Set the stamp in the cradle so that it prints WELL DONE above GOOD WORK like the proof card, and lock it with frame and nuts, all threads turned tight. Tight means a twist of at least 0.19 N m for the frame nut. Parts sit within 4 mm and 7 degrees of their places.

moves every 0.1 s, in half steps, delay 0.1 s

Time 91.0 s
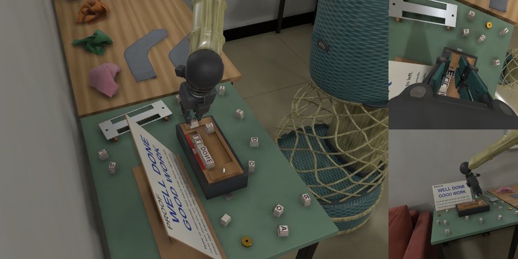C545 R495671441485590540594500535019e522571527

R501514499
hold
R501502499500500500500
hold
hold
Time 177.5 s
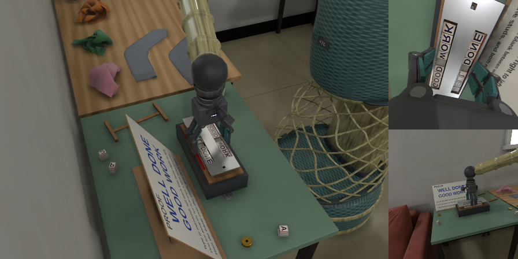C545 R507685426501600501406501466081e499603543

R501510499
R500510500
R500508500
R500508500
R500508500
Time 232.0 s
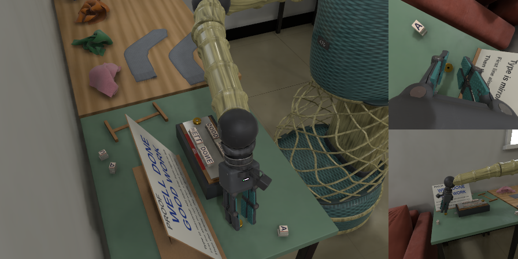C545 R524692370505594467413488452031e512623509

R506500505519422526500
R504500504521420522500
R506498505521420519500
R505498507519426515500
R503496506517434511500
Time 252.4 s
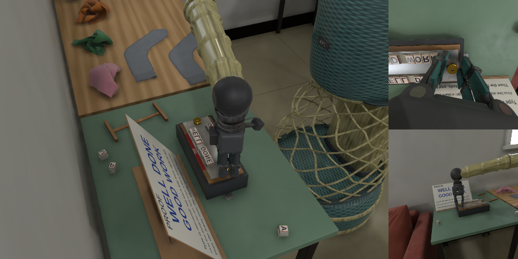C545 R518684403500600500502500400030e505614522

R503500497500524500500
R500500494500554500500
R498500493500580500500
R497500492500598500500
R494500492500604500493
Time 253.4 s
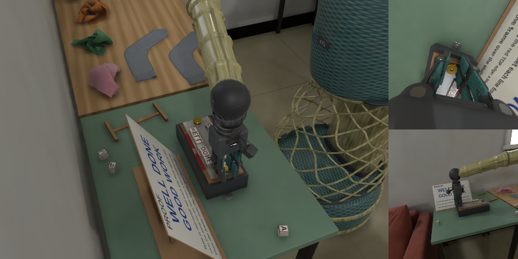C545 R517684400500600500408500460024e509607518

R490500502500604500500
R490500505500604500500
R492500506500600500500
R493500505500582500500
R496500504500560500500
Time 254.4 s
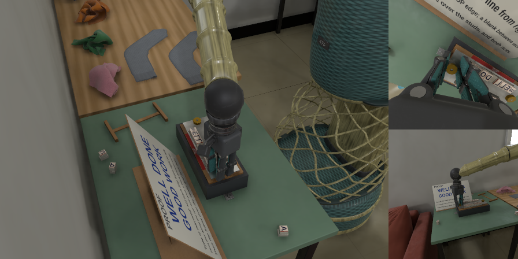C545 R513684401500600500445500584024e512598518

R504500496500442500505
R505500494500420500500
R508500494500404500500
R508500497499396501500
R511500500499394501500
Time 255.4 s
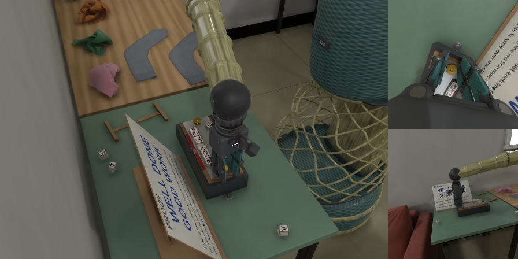C545 R517684400500600500417500444030e508610519

R506500508500394500500
R503500508500400500500
R500500508500418503500
R502500507501442501500
R503500503500466500500
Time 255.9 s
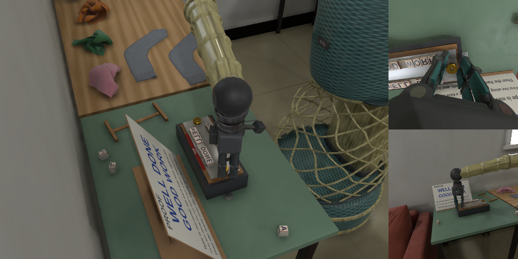C545 R518684403500600500497500400030e505614521

R500500500500490500489
R500500497500524500500
R500500494500554500500
R498500493500580500500
R497500492499598499500
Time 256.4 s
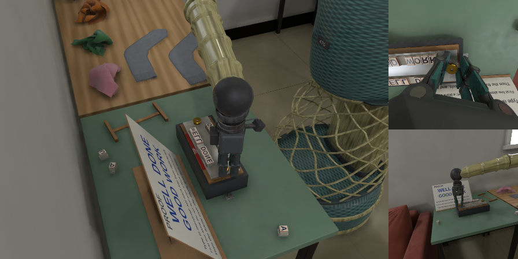C545 R518684403500600500498500400025e506614521

R495500490499604499493
R494500492500604500504
R493500493500604500500
R491500495500604500500
R491500498500604500500
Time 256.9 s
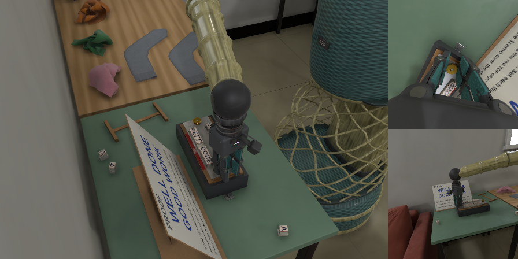C545 R517684400500600500413500451024e508609519

R490500499500604500500
R490500502500606500500
R490500505500606500500
R490500505500600500500
R493500505500582500500
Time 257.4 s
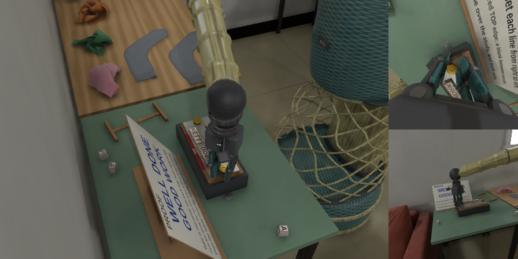C545 R514684400500600500408500539024e510603518

R496500504500558500500
R497500503500534500500
R499500501500510500510
R501500499500476500505
R504500496500446500500
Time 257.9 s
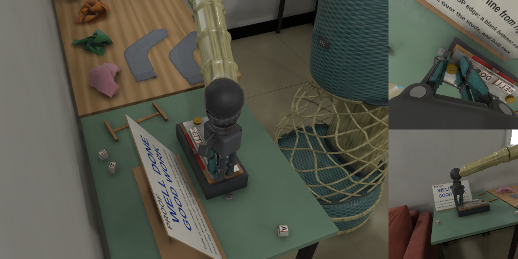C545 R513684401500600500444500583027e511599518

R505500494500420500500
R507500495501404501500
R508498497500396500500
R510500498500396500500
R510500501499396501500
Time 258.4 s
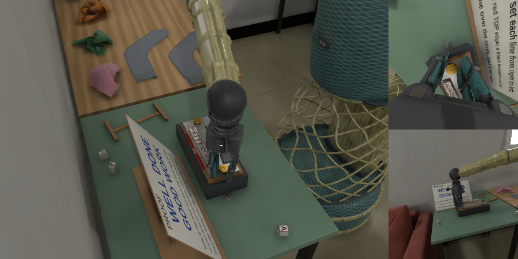C545 R515684400500600500402500520030e510605518

R511500502499394501500
R510500504500396500500
R509500505501396501500
R507500507501396501500
R506500508500396500500
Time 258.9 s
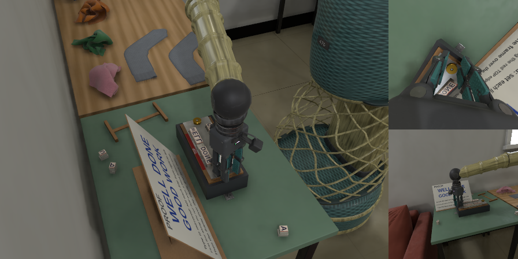C545 R517684401500600500424500436030e507611519

R503500508500398500500
R500500508500418500500
R502500504500442500500
R500500503500466500500
R501500501500486500500
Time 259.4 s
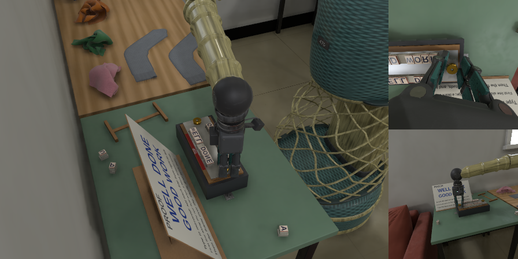C545 R518685403500600500506500400030e505615522

hold
R500498500
hold
hold
R500500497500526500489
R500500494500556500500
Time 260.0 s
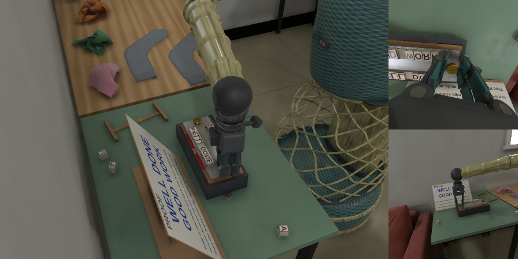C545 R518684403500600500512500401030e505615522

R500500492500580500500
R500500492501598499500
R497500492501604499500
R494500492500604500493
R493500493500606500504
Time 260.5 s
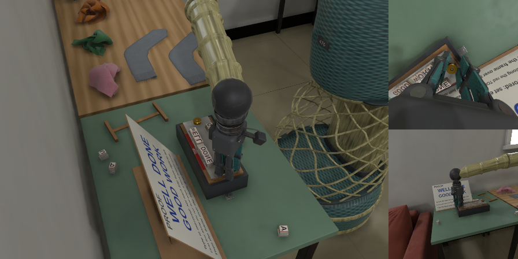C545 R518684401500600500439500421024e507611519

R491500495500606500500
R491500498500604500500
R490500499500604500500
R490500502500604500500
R490500502500604500500
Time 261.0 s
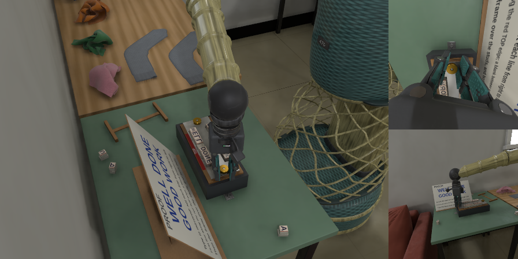C545 R515684400500600500400500510024e509606518

R490502505500602500500
R493502505500582500500
R494500503501558501500
R497500503501534501500
R499500501501510501510
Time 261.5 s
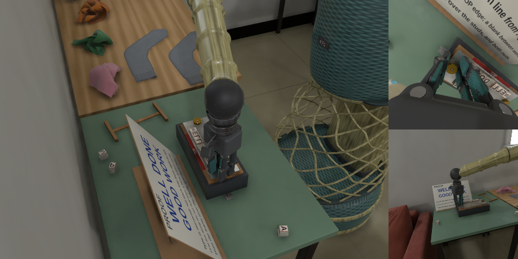C545 R514684401501600500436501577024e511600518

R499500499500478500505
R501500496499446501500
R507500495499420501500
R510500495501402501500
R510500495501396501500
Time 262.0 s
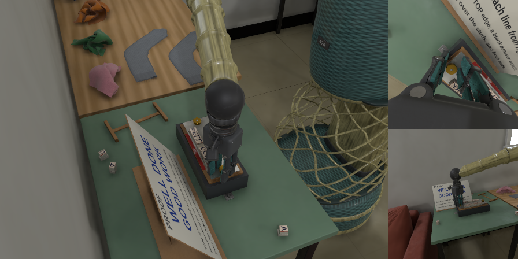C545 R514685401500600500418500557030e510603518

R510500498500396500500
R510498501500396500500
R510500504500396500500
R510500504500394500500
R509500505500394500500
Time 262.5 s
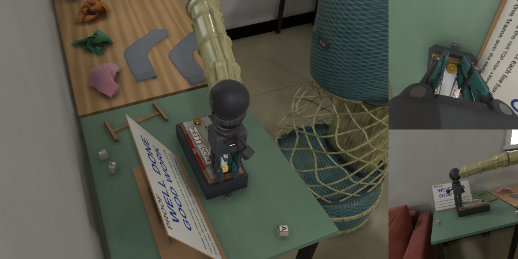C545 R516684400500600500408500461030e508609519

R507500507500396500500
R505500507499396501500
R503500508499398501500
R502500510501418501500
R500500506501442501500
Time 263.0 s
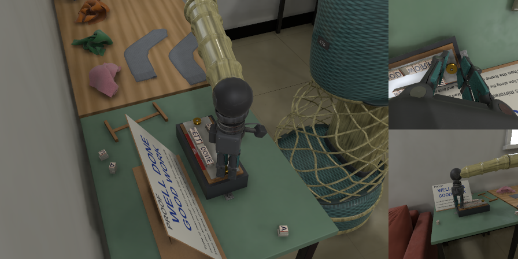C545 R518684402500600499483499401030e506614521

R501500501500468500500
R501500501500490500489
R500500497500522500500
R500500494500554500500
R498500493501580499500
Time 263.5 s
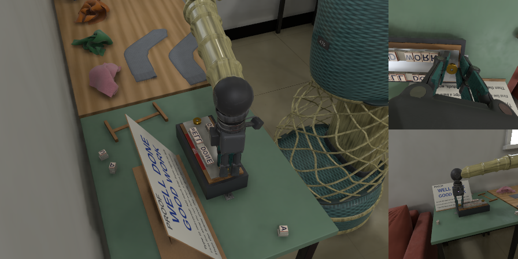C545 R518685403500600500504500400025e505615522

R497500492501598499500
R495500490500604500493
R494500492500604500504
R493500493500606500500
R491500495500606500500
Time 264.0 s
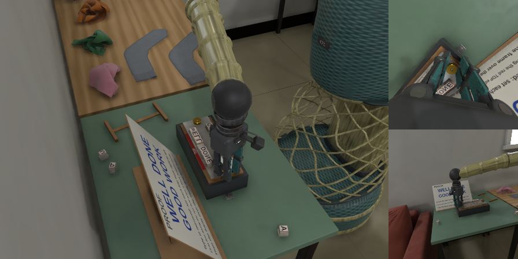C545 R517685401500600500424500435024e508611519

R491500498500604500500
R490500499500604500500
R490500502500604500500
R492500503500604500500
R490500505500600500500
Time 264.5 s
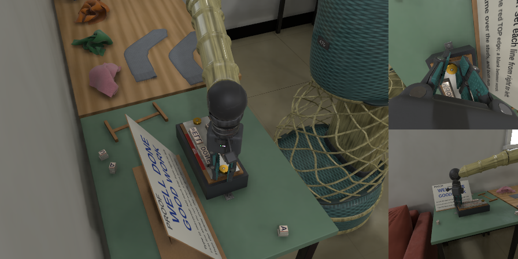C545 R515685400500600500402500520024e510605518

R493500505500582500500
R496500504500560500500
R497500503500534500500
R499500501500514500500
hold
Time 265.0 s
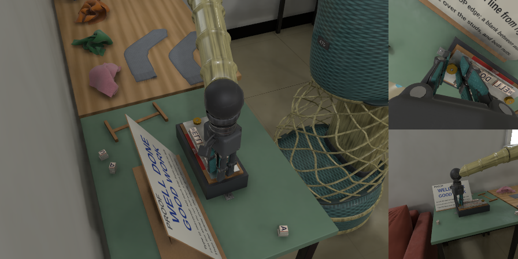C545 R513685401500600500444500583024e511600518

hold
R501500499500472500510
R503500497501442501505
R505500494501420501500
R508500494500404500500
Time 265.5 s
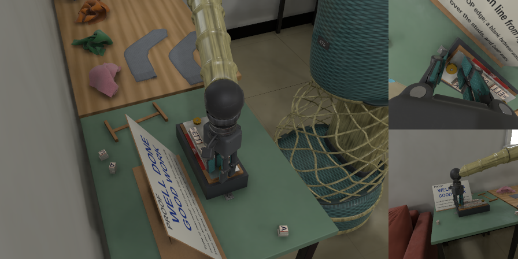C545 R513685401500600500429500570033e511601518

R511500497500396500500
R508500500499396501500
R508498500500396500500
R511500502500394500500
R511502502500394500500
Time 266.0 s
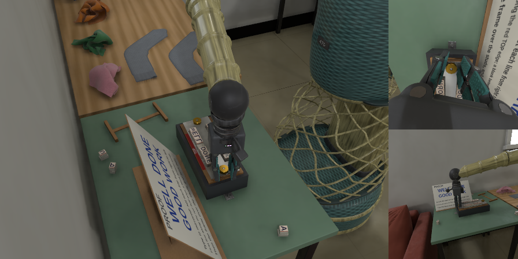C545 R516684400500600500402500481030e509608518

R509500505500396500500
R507500507500396500500
R505500510500396500500
R503498508500398500500
R502500507501418501500
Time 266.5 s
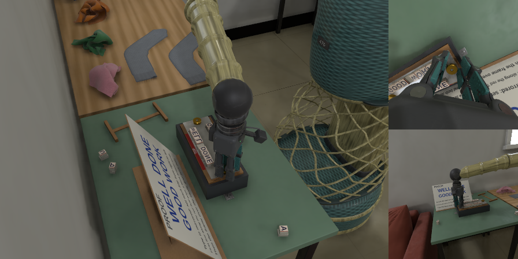C545 R518685402500600500464500407030e506613520

R500500506500442500500
R500500503500466500500
R501500501500490500489
R503500497500524500500
R500498494500554500500
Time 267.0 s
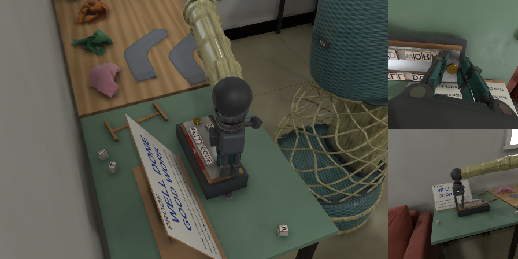C545 R518685403500600500511500401026e505616522

R498500493500580500500
R497500492500598500500
R494500492500604500493
R493500493500604500504
R491500495500606500500
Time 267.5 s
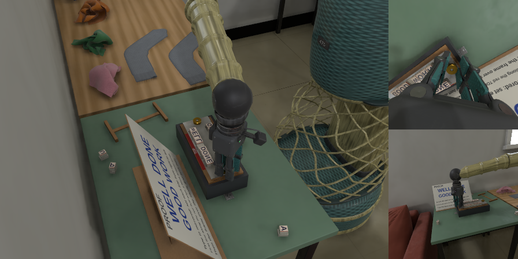C545 R518685401500600500439500421024e507612520

R491500495500606500500
R491500498500604500500
R490500499500604500500
R490500502500604500500
R490500505500604500500
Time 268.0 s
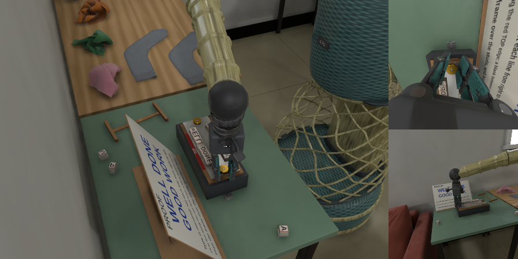C545 R515685400500600500400500509024e509606518

R492500506500602500500
R495500506500582500500
R496500504500558500500
R497500503501534499500
R499500501500510500510
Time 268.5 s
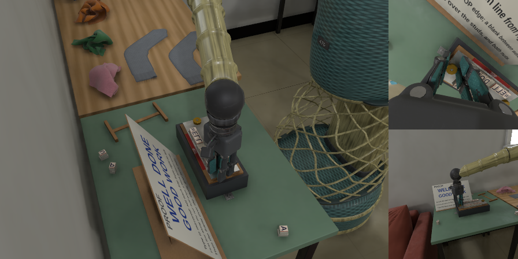C545 R513685401500600500440500580024e511600518

R501500499500478500505
R503500497500446500500
R507500495500420500500
R508500494499404501500
R510500495499396501500
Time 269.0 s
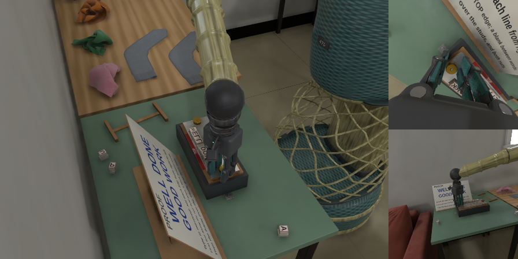C545 R514685401500600500418500557030e510603518

R510500498501396501500
R508500500501396501500
R510500501500394500500
R509500505500394500500
R510500507500396500500
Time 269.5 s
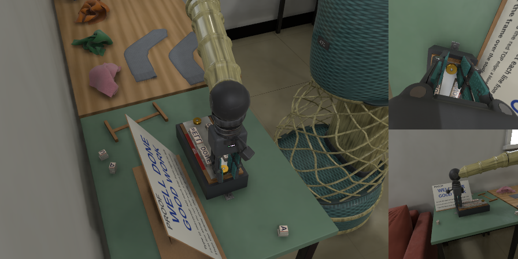C545 R516685400500600500408500461030e508610519

R507500507500396500500
R505500507500396500500
R503498508500400500500
R502500510500418500500
R502500507500440500500
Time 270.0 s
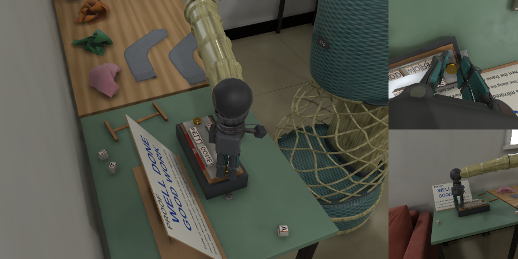C545 R518685402500600500483500402030e506614521

R500500503500466500500
R500500500500486500500
hold
hold
R500500497500528500483
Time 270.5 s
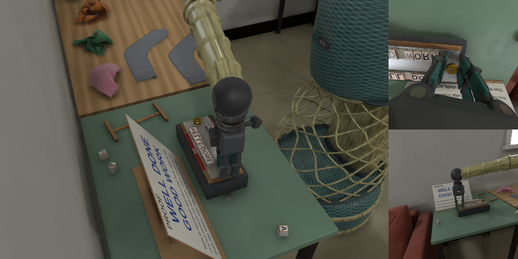C545 R518685403500600500513500401030e505616522

R500500494500558500500
R500500492501580501500
R498500490500596500500
R497500492500602500500
R493500493500604500500
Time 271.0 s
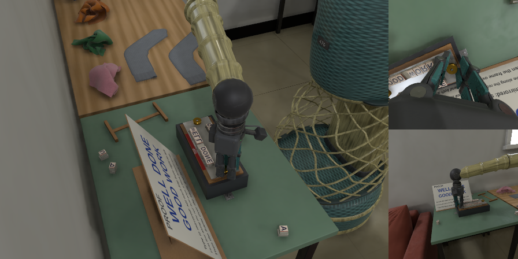C545 R518685401500600500456500410024e506613520

R494500495500590500500
R496500496500568500500
R497500497500544500500
R499500499500520500500
R500500500500506500500
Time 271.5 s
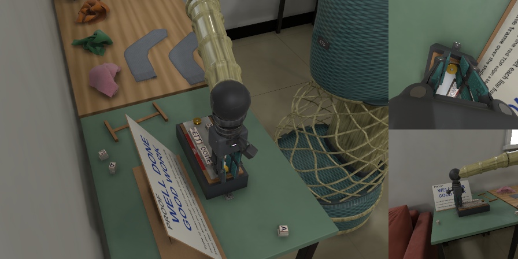C545 R517685400500600500408500460024e508609518

hold
hold
R499500499500514500500
R497500500500530500500
R496500499500546500500
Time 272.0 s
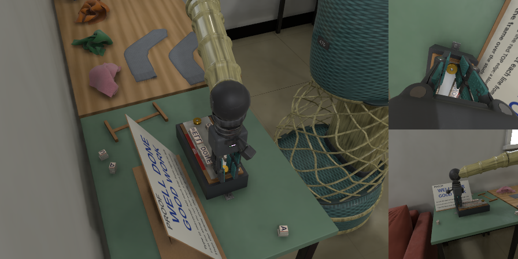C545 R516685400500600500405500469024e508609518

R494500500500556500500
R494500500500560500500
R494500500500562500500
R493500502500564500500
R493500502500562500500
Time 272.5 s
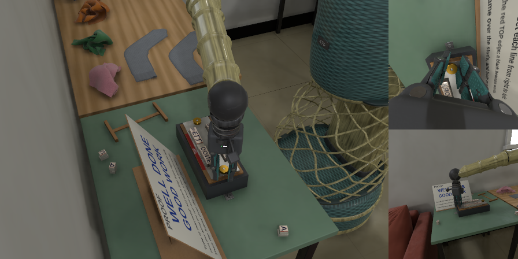C545 R515685400500600500402500520024e509606518

R496500502500550500500
R496500502500534500500
R499500501500520500500
R499500501
hold
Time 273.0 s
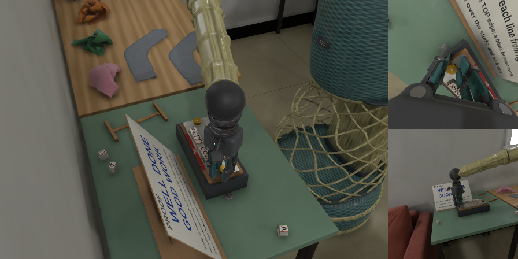C545 R514685400500600500417500556025e510603518

R499500501500502500500
hold
hold
R500500500500502500510
R500500500500500500506
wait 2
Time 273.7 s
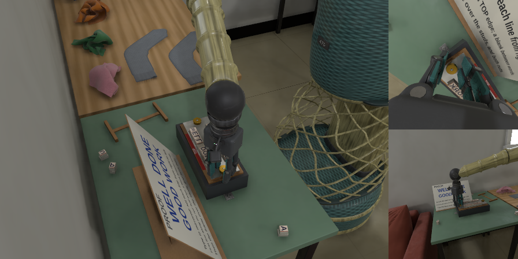C545 R514685400500600500418500557034e510603518

hold
hold
R500488500
R500472500
R500446500
R500424500
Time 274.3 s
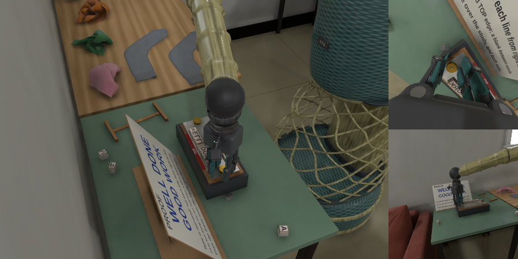C545 R514682400500600500418500557031e511602518

R500408500
R501406501500500500540
R501418501500500500540
R501436499500500500540
R501458499500500500540
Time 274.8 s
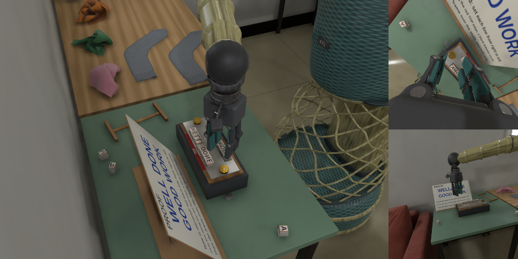C545 R514659401500600500418500557045e513591520

R501474499500500500540
R500488500501500501527
hold
hold
hold
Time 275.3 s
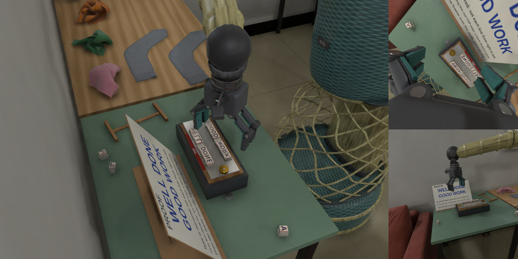C545 R514652400500600500418500557112e515588520

hold
hold
hold
hold
hold
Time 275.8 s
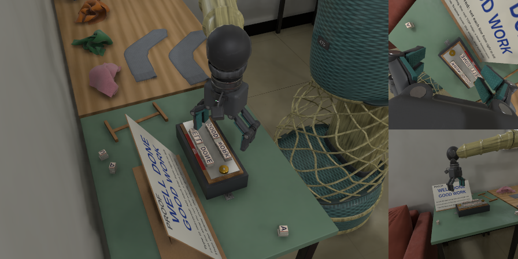C545 R514652400500600500418500557112e515588520

hold
hold
hold
hold
hold
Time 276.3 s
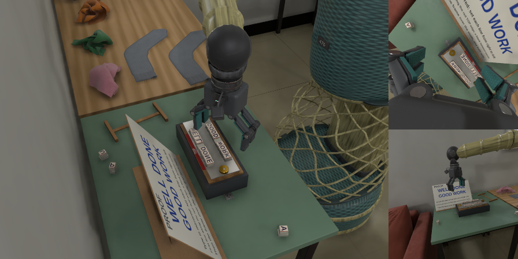C545 R514652400500600500418500557112e515588520

done
